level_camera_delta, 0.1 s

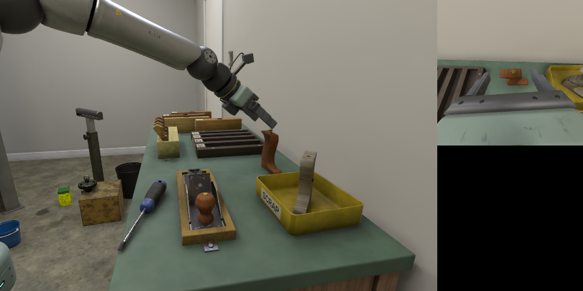R 120 140 691, 72 65 23, 31 0 -95, 90. Camera 287, 0 30 95, 100 0 0

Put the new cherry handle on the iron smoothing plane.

R503509501501503499500
